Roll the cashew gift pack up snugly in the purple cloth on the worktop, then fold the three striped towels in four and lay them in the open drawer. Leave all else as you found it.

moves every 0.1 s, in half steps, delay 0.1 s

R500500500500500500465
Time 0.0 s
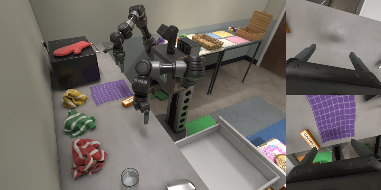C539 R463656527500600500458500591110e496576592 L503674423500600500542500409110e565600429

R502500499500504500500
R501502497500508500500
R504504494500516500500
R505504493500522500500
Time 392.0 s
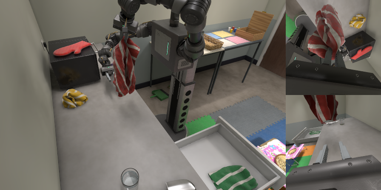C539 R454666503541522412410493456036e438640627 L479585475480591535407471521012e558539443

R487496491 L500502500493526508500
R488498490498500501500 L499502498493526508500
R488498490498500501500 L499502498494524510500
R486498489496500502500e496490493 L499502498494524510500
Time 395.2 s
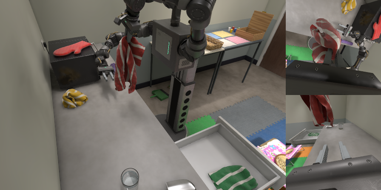C539 R449663499542517411412486456036e437640621 L484584476479593531449463577012e562536445

hold
hold
hold
hold
hold
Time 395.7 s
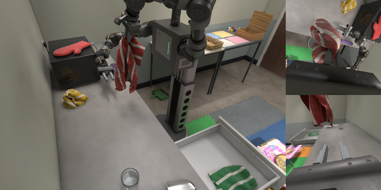C539 R449663499542517411412486456036e437640621 L484584476479593531449463577012e562536445

hold
hold
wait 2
R488504493 L487508491
R496504496 L492508493
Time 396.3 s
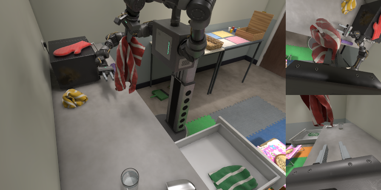C539 R449663499542517411412486456036e437640621 L484584476479593531449463577012e562536445

R504502500 L501508497
R513502505 L508506503
R524502513 L517502507
R534502519 L524500513
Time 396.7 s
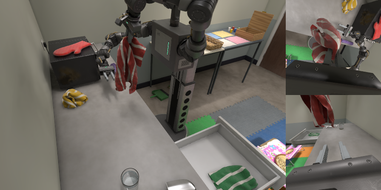C539 R451662499542517411412486455036e437640623 L486585476479593531449462577012e565536444

R541496524 L532498520
R544494525500502500500 L537498522
R541494520 L535498516
R533498513 L525500510
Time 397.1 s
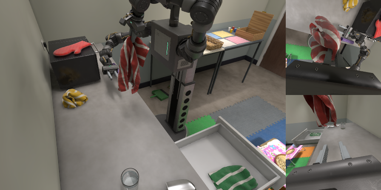C539 R458662503542517411411486456036e438641628 L491585479480593531449463577012e569537441

R521498507e500496509 L516500505
R516500505500498500500 L511500504
L508500503
hold
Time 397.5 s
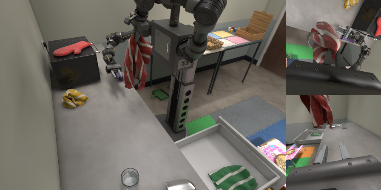C539 R463662505541517411411486456036e439641631 L495585481480593531449462577012e572538440

hold
hold
R500500500
hold
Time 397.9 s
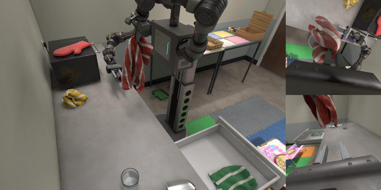C539 R464662505542517411411486456036e439641631 L496585481480593531449463577012e572538440

hold
hold
hold
hold
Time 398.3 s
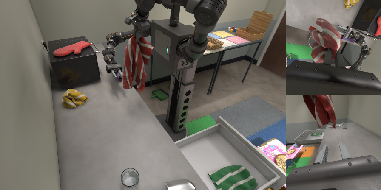C539 R464662505542517411411486456036e439641631 L496585481480593531449463577012e572538440

hold
hold
hold
hold
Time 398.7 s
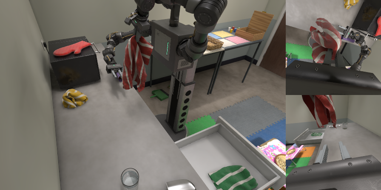C539 R464662505542517411411486456036e439641631 L496585481480593531449463577012e572538440

hold
hold
hold
hold
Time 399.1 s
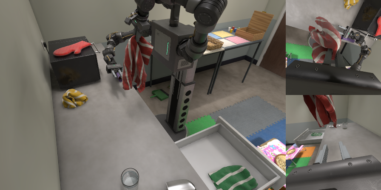C539 R464662505542517411411486456036e439641631 L496585481480593531449463577012e572538440

hold
hold
hold
hold
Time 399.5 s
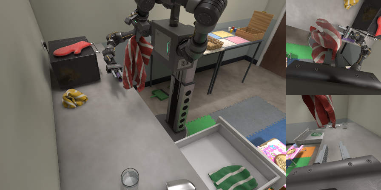C539 R464662505542517411411486456036e439641631 L496585481480593531449463577012e572538440

hold
hold
hold
hold
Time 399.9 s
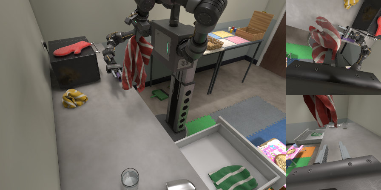C539 R464662505542517411411486456036e439641631 L496585481480593531449463577012e572538440

hold
hold
hold
hold
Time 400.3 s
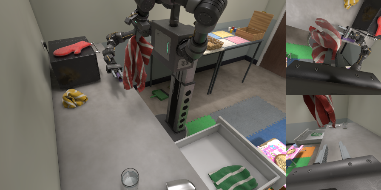C539 R464662505542517411411486456036e439641631 L496585481480593531449463577012e572538440

hold
hold
hold
hold
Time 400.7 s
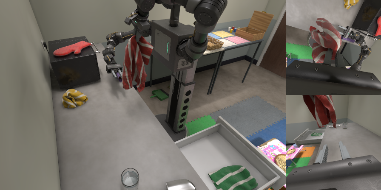C539 R464662505542517411411486456036e439641631 L496585481480593531449463577012e572538440

hold
hold
hold
hold
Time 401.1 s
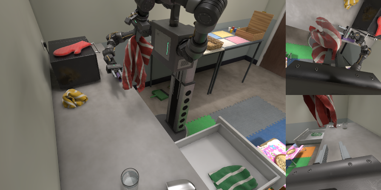C539 R464662505542517411411486456036e439641631 L496585481480593531449463577012e572538440

hold
hold
hold
R504498494
R506494486499500503500
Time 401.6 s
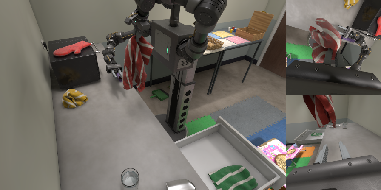C539 R464662505542517411411486456036e439641631 L496585481480593531449463577012e572538440

R508492476
R512490470497500504500
R515488462496498506500
R518484455497498508500
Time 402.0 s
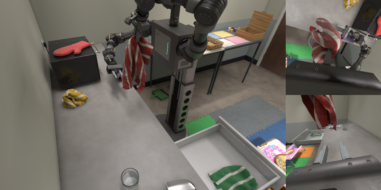C539 R466661501541517411412484456036e438641627 L496585481480593531449463577012e572538440

R518484451497498508500
R520484450496500506500
R518484451496500506500
R518484451496500506500
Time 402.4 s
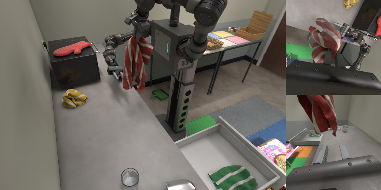C539 R470657490542517411413478455036e438641617 L496585481480593531449463577012e572538440

R520490450498500505500e499490449
R522496449
R523504451499500503500
R522506454
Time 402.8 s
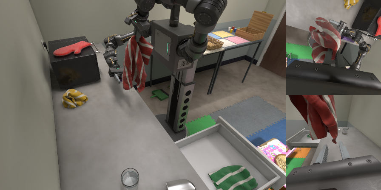C539 R473656482541517411414475455036e438640607 L496585481480593531449463577012e572538440

R520508459
R516506465
R514506473
R509504482
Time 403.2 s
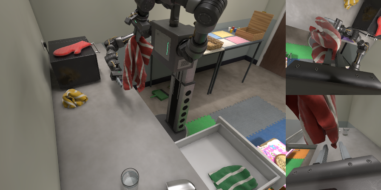C539 R477657472541517411414474455036e440642598 L496585481480593531449463577012e572538440

R505502491
hold
hold
hold
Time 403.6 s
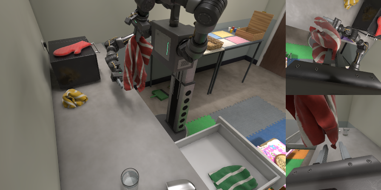C539 R478657470541517411414474456036e441642595 L496585481480593532449463577012e572538440

hold
hold
hold
hold
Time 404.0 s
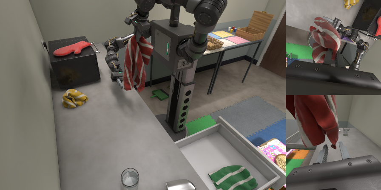C539 R478657470541517411414474456036e441642595 L496585481480593532449463577012e572538440

hold
R500500500500500500492
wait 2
R502500499500500500492
R502500499500500500492
R500500500500500500492
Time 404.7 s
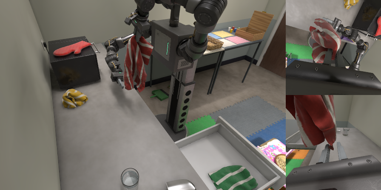C539 R478658470541517411414474456024e441642595 L496585481480593532449463577012e572538440

R501498502500500500492
R501498502500500500493
R500500500500500500495
R500500500500500500497
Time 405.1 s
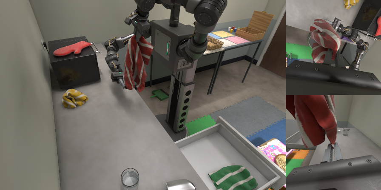C539 R478657470541517411414474456008e441642595 L496585481480593532449463577012e572538440

R500500500500500500497
hold
hold
hold
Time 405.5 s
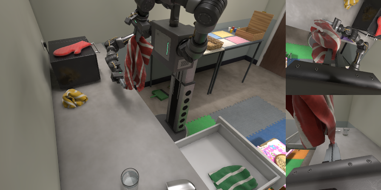C539 R478657470541517411414474456002e441642595 L496585481480593532449463577012e572538440

hold
hold
hold
hold
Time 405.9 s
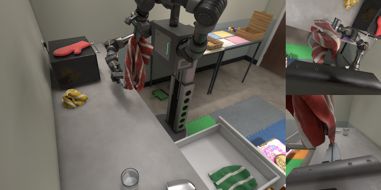C539 R478657470541517411414474456002e441642595 L496585481480593531449463577012e572538440

hold
hold
hold
R498492505504500498500 L502502495
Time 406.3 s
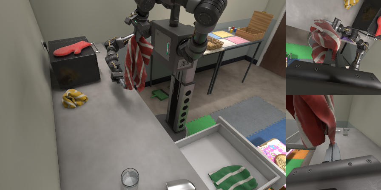C539 R478657470541517411414474456002e441642595 L496585481480593531449463577012e572538440

R496482511507502496500 L505504488502498499500
R494470519512502496500 L507508479504496498500
R492460524517504494500 L511510472504496496500
R491450531523504493500e478428518 L511514463506494495500
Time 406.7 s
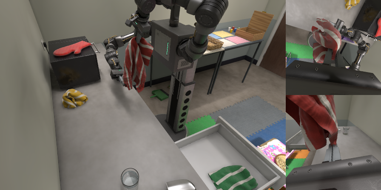C539 R477653473540521411413479455002e439639597 L496586478480592533447462576012e573539438

R491442536525504492500e478420520 L513516458507494496500
R487436537527506491500e481414520 L515518454507492496500
R488436539527506491500e486412516 L515518454506492495500
R489434537526504494500 L513520458506492495500
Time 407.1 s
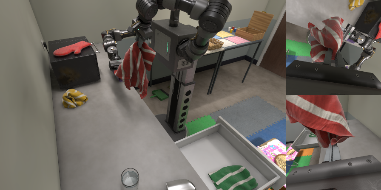C539 R475642480539534414410492456002e435625600 L499590470481591536442460571012e576543434

R488434535525504497500 L511524463507492496500
R489432532523502502500 L509528469507490496500
R490432529521502505500 L506530472507490496500e505536469
R491430527521500507500 L505530473509488496500e499542467
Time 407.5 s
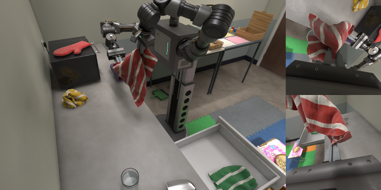C539 R473630486537546419409499458002e434607603 L501594463482590539438458566012e579547429

R490432525520500508500 L504530476509488496500e502540468
R492430524520500508500 L504532476509488496500
R493430526521500510500 L504532476507488496500
R491428527521500510500 L505532478508486498500
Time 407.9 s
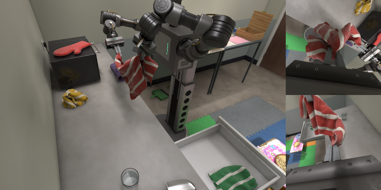C539 R471615492534560427409500458002e437589603 L502601457481588544431456557012e579555423

R491430527520500508500 L505530478508488498500
R492438524517500507500 L504528480508490498500
R495450521514500506500e532432497 L502524481507490496500
R495462516512500505500 L500518487
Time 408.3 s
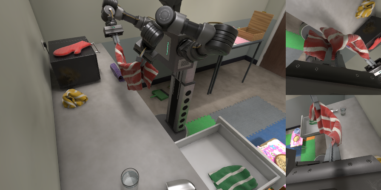C539 R469602497530570435409500458002e442573602 L503607453478586547426454549012e582562418

R495472512509500505500 L500512491502496499500
R496484506 L501506497502498499500
hold
hold
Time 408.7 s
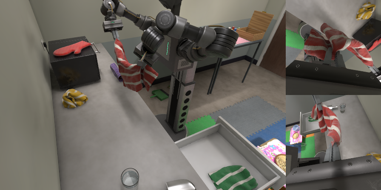C539 R468597499528574439409500458002e447564602 L503609451478585548424454546012e583564417

R500500500
hold
hold
hold
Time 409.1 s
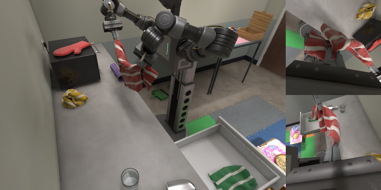C539 R468597499528574439409500458002e447564602 L503609451478585548424454546012e582564417

L501498502
hold
hold
hold
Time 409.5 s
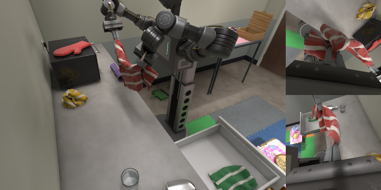C539 R468597499528574439409500458002e447564602 L503609452478585548424454546012e583564417

hold
hold
hold
hold
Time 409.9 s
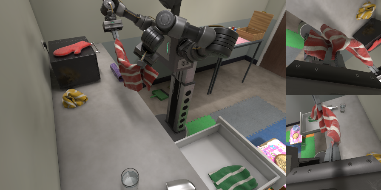C539 R468597499528574439409500458002e447564602 L503609452478585548424454546012e583564417

hold
hold
hold
hold
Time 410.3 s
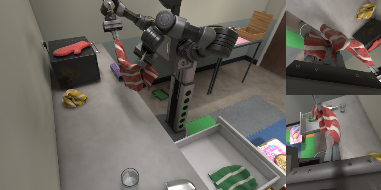C539 R468597499528574439409500458002e447564602 L503609452478585548424454546012e582564417

hold
hold
hold
hold
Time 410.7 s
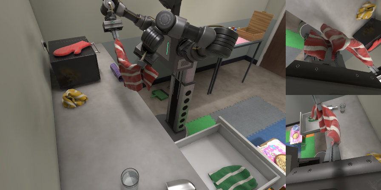C539 R468597499528574439409500458002e447564602 L503609452478585548424454546012e582564417

hold
L500500500500500500528
hold
hold
hold
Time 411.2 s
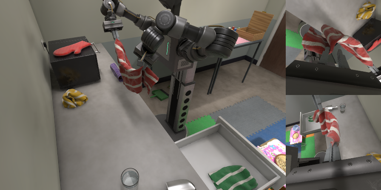C539 R468597499528574439409500458002e447564602 L503609451478585548424454546034e582564417

hold
hold
hold
hold
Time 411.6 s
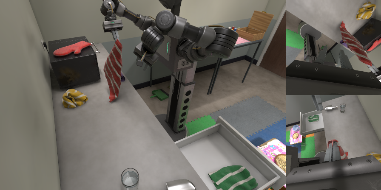C539 R468597499528574439409500458002e447564602 L503609451478585548424454546040e582564417

L502498499
R500496500 L504492494
R500490500 L505488488500498500500
R499484503502500499500 L507490483504496498500
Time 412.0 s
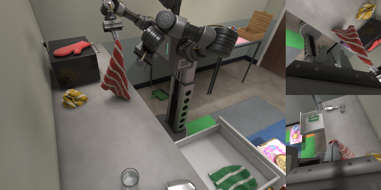C539 R468596499528574439409500458002e447564602 L503608451478585548424454546040e583564417

R500478504503500501500 L509496478510492497500
R499474507505500502500 L512504470515486495500
R497472508508500503500 L512514465521482492500
R497470508509500505500 L512522465522478491500
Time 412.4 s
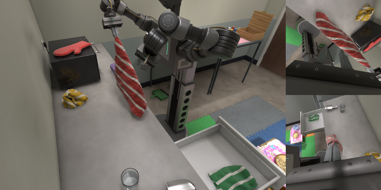C539 R468592500527576441409500458002e449561601 L505608446476582553420453537040e585566416

R496468511509500505500 L510526466526476489500
R495468512509500505500 L508528467526476489500
R495468512509500505500 L507530470526476489500
R495472512509500505500 L505534478526478489500
